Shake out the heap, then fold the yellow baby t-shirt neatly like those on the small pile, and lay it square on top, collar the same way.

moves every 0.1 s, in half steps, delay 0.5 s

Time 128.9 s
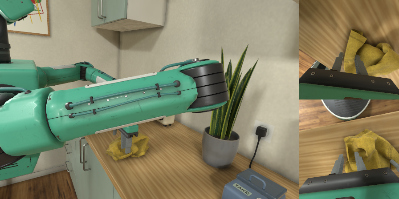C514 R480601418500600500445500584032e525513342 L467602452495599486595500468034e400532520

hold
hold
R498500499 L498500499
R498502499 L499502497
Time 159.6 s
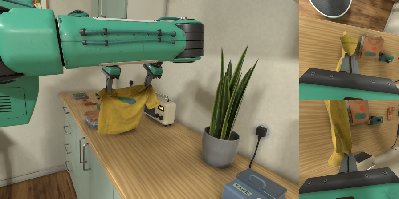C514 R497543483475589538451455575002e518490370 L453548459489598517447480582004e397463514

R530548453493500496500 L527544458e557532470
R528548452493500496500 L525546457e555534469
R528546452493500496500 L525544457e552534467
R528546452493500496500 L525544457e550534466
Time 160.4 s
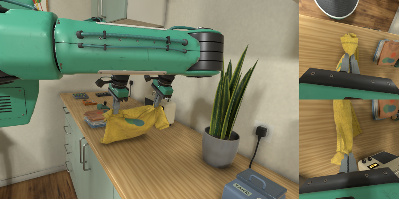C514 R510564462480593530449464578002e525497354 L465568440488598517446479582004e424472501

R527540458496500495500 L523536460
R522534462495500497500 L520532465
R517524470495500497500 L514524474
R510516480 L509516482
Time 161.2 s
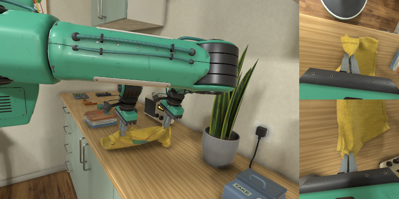C514 R523583444485596522447473580002e528503342 L476585423488598518446479582004e442486486

hold
hold
R497498501 L496498502
R496498502 L495498504
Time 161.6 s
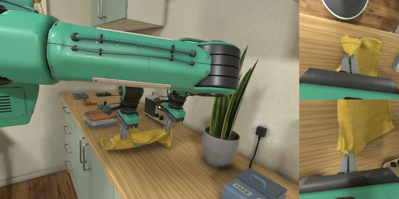C514 R524584442486597521447474581002e529504340 L477587422489598517446479582004e444488483

hold
R496498502
hold
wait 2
R498496499 L498498499497500498500
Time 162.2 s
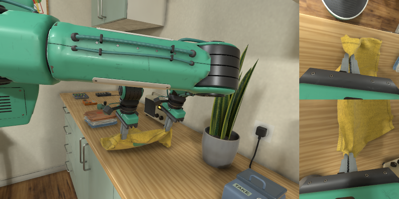C514 R524585442486597521447474581002e528504341 L477587422489598517446479582004e444488484

R499496497 L499496497492500495500e491496511
R499496497e500496504 L501492498486498491500e483498523
R499496494 L502490497483498489500
R500494496 L502490494478500486500
R500496493 L502490494475500484500
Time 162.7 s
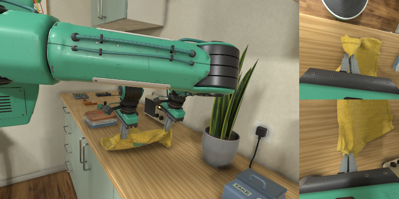C514 R524585442486597521447474581002e528504341 L477587422489598517446479582004e444488484

R502494494 L503488495476500482500
R502494494 L504490493475500484500
R502496494 L504490490475500484500
R500496493 L503490492475500484500
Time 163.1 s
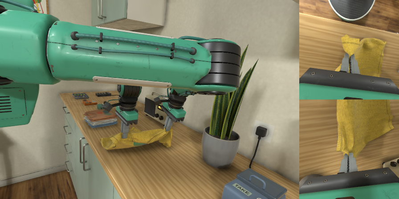C514 R524584441486597522447474581002e529503340 L478586421495600507445491583004e440487488

R503494492 L503488492474500481500e458520540
R503494492 L503488492473498483500
R503494492 L503488492475498484500
R500496493 L504490493475500484500
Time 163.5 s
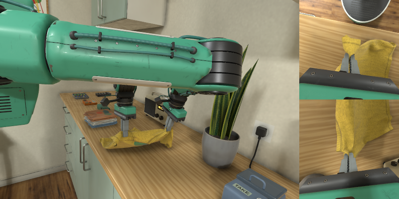C514 R525584440486597521447474581002e529503339 L479584420507599489446513583004e433491498

R500496493 L504490493473500483500
R500496493 L504488493474500481500
R502494494 L502490494477500483500
R500494496 L502492494480500487500
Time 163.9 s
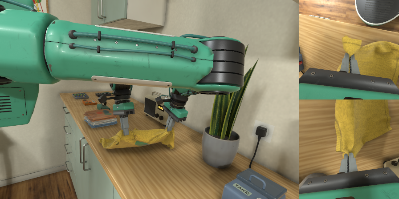C514 R526583439486597521447474581002e529503337 L480582418519594471448535578004e424495506

R500496496 L502494494485500490500
R500498496 L500494496490500494500
hold
L498498499497500498500
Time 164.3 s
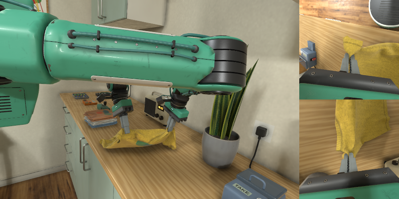C514 R526582437486597521447474581002e529502336 L481580417530584455454555570004e415502513

hold
hold
hold
hold
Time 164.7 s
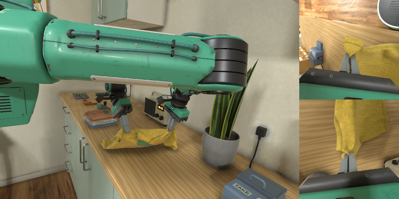C514 R527582437486597521447474581002e529502335 L482579417535577447457564564004e409507516

L498498496
L499500494
L498500496
hold
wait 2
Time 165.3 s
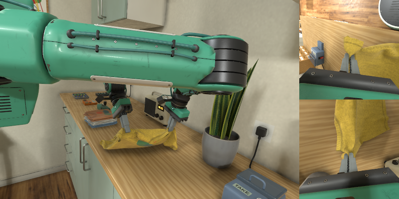C514 R527582437486597521447474581002e529502335 L482579417535576446458565564004e409508516

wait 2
R497502498 L498504499e508494495
R497508498 L497510498e508498495
R497514498 L496516500e502512497
R496518500 L496522502
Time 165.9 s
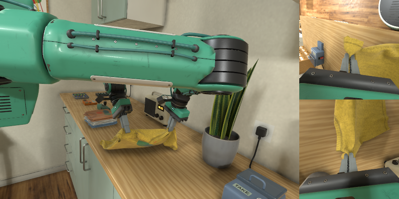C514 R527582437486597521447474581002e529502335 L482579416535576446458565564004e409508516

R494522501 L494528506
R494526501 L491530506501500498500
R493524503 L493530507
R493522503 L493528507
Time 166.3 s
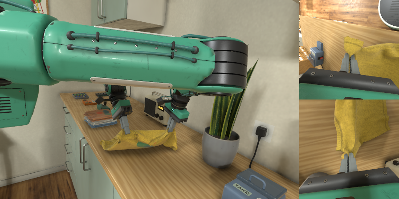C514 R527583437486597521447474581002e529503335 L482581416535576446458564564004e410507516

R495520504 L491526511
R493520503 L490526512
R492518505 L489524514500500500500
R492516505 L488522516
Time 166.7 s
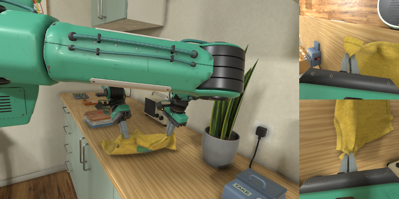C514 R526589437486597521447474581002e529505336 L481587418536576446458564564004e408511516

R493516507 L485522519e490500505
R492514509 L484522521
R490514508 L485520524
R490512508 L484520525
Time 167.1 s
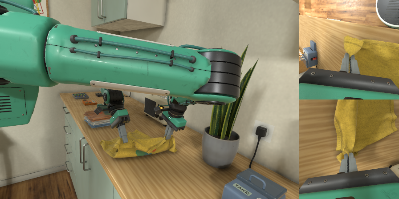C514 R525593438486597521447474581002e529508338 L480593420536577446458564564004e406515517

R490510508 L485516524
R492506509 L484512521
R493504507 L488508516
R495502504 L491504511
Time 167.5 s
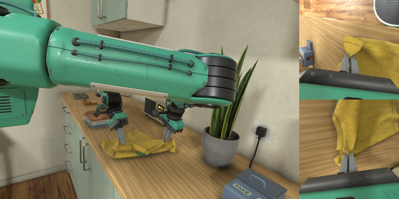C514 R524597440486597521447474581002e528510340 L477598425535577446458564564004e403516518

L495502504
hold
hold
hold
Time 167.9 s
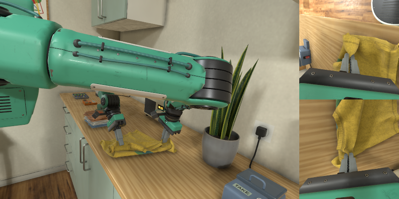C514 R522599442486597521447474581002e528512342 L474601430536577446458564564004e399516520

hold
L497498498
hold
R499498497
hold
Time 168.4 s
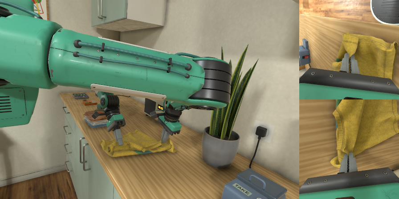C514 R522600442486597521447474581002e527512343 L474602431535577446458564564004e397516520

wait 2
R499496497 L500494496
R500494496 L504488490
R503490492 L507478485
R505488489 L508474479
R509488486e502490489 L512474477
R511490483 L515476472e531486489
R512494481 L518482469e536490485
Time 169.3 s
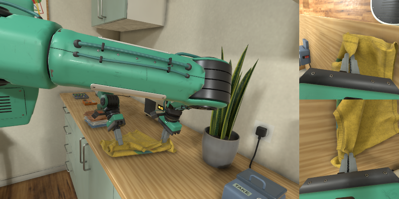C514 R522599442486597521447474581002e527512343 L474601431535577446458564564004e397516520

R513496480 L519490467e535502482
R517498477502500501500 L521496463
R522500473504500500500 L526498459
R524500470506500502500 L527498458500500500500
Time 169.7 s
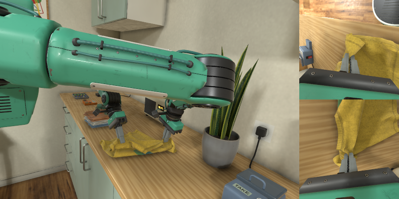C514 R524597440486597522447474581002e528511341 L476596427535577447458564564004e400515520

R524500470505500503500 L528498456
R521500471505500503500 L526500459
R519502474505500503500 L523498465e539504473
R515502481505500503500 L517498473e529500481
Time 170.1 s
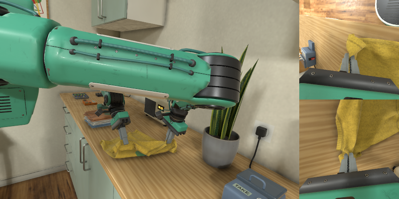C514 R527597436485596522447473580002e529510337 L481595420535577446458564564004e407515516

R510502488505500503500 L511498483e519502486
R503508495503500502500 L502508494
R498512499503500502500 L495516504
R497518501503500502500 L491526511
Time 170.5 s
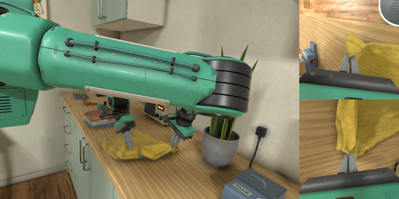C514 R532598430483595526448469579002e529512329 L487595411535577447458564564004e415518511

R498520499 L489528514
R497518498502500501500 L488526511
R498510499503500499500 L489518510
R498504499 L492508505
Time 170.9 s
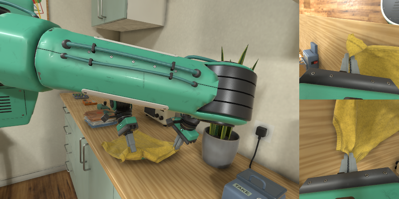C514 R535599427481594529448465578002e529514325 L490596408535577447458564564004e420518508

R497500501
hold
hold
hold
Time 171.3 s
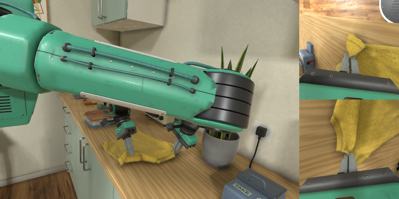C514 R534603427480593531449463578002e529517325 L488602411535577446458564564004e417522509

hold
R498498499500500500522 L498500499500500500520
hold
hold
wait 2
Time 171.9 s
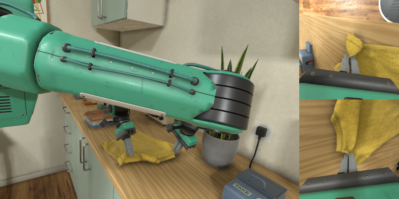C514 R534604428480593532449463577002e529517325 L488602412535577447458564564004e417523509

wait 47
R499490497 L493490503502500501500
R502480494498500499500 L490480508503500502500
R503468492 L489468514507500504500
R502460489496500500510 L485460516508500505510e503456507
R501452491494500498500 L487454513512500508500e511446502
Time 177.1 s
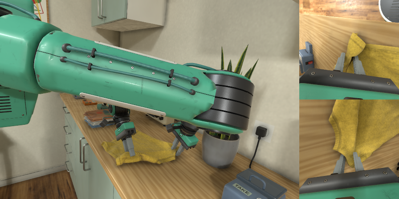C514 R535604427480593531449463577024e529517325 L488603412535577447458564564024e417523509

R498448496493500496500 L490452508515500510500e520442494
R497446498492500495500 L492452502519500512500
R495448497492500495500 L489454498520502513500
R496448500492500495500e502460515 L488456497520502513500
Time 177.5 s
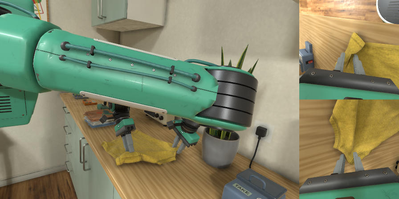C514 R535600426480593531449464578024e529515324 L486598414533579449456561566025e416519510

R496448500490500494500 L487456494522500514500
R496446500490500494500 L485456493524500515500
R494450498490500494500 L484460492524500518500
R494450498488500492500 L482462491524500518500
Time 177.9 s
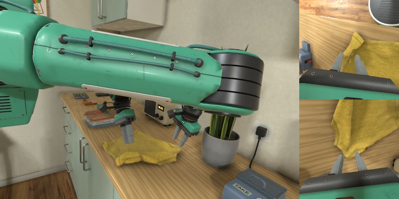C514 R536589425483595525448469580034e530509323 L484588415527587459452549573034e419508510

R494452498488500492500 L482464491527500517500
R494456498488500492500 L480468490525500516500
R494464498490500494500 L483474489524500515500e534458450
R494472498492500495500e496480517 L485482493519500512500
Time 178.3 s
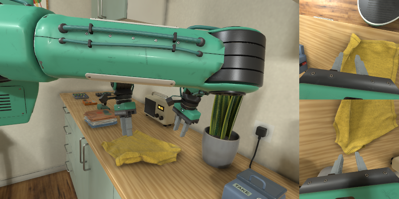C514 R535579425487597519447477582034e530500325 L482580414517595474448532579034e426495504

R496480500495500497500e497482512 L489486495514500509500
R497486501497500498500e499490513
R496494502
hold
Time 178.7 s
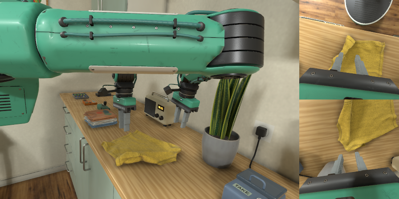C514 R534569425493599511446487583034e530493328 L478573412505600491445510583034e434485495

hold
hold
hold
R496498500
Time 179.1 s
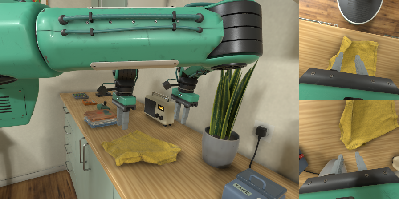C514 R534566425495600507446491584034e529489330 L477570411500600500445500584034e438480488

R494498501
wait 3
R497504505 L497504498500500500496
R496514514498498499500 L496512495
R495524523498496499500 L497520493
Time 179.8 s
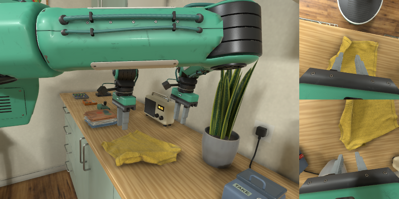C514 R534566425495600507446491584034e529489330 L477571411500600500445500584034e438480488

R495532530499496497500 L497526493
R495540537498494496500 L495532492
R496546540497494498500 L495536490
R494548543497494498500 L495538490
R494548543498494496500 L496540488
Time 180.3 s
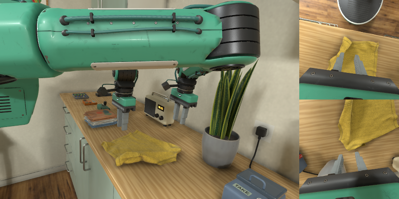C514 R534567426495600507445491583034e529490332 L477572411500600500445500584030e439481488

R494546543498494496500 L496538488
R495546542498494496500 L494538487
R492548542498494496500 L495538490e512522484
R493546541498494496500 L495538490
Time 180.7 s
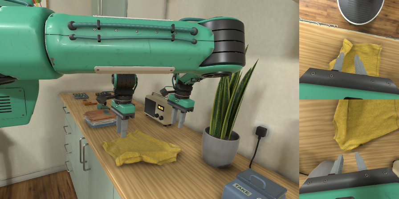C514 R533576434496600505442494581034e528495341 L476579409500600500445500584030e441485486

R494542539497494498500 L496534491
R497534534498494499500 L496530491
R496526526499496497500 L495522492
R496518517499498497500 L497514493
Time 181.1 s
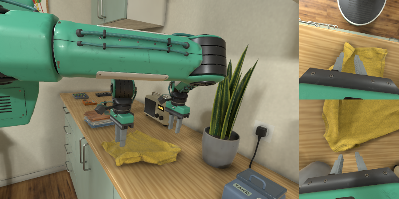C514 R532586443498600503438497579034e526501353 L476587407500600500445500584030e444491484

R496508507 L498506496
hold
hold
hold
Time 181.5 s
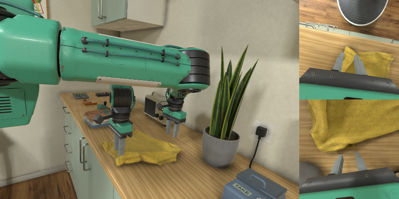C514 R532596451499600500435499576034e522508363 L476595405500600500445500584030e446495481

hold
hold
L497498501
hold
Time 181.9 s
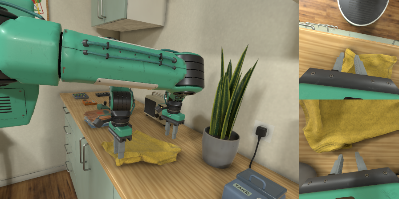C514 R531598453500600500434500575034e520510366 L476597404500600500445500584030e447497480

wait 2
R494500498500500500493 L500502500503500499497
R490504496 L502508501
R487508494 L503514499
R485510493 L503516499
R487516494 L503520499
R492520497 L500522500
R497520498e494508510 L497520501
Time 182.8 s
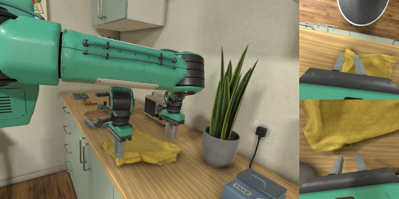C514 R531598453500600500434500575027e520510366 L476597404500600500445500584027e447497480

R497520498e494508510 L497518501
R497514501e494512510 L497512501
R496512500e495516508 L498508499
R498504499
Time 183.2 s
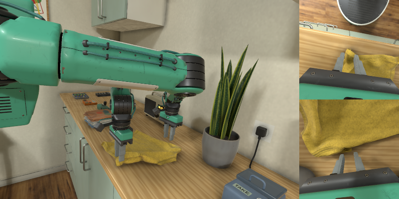C514 R529601452500600500434500575027e520511365 L477601404500600501445499584027e448500479

hold
hold
hold
hold
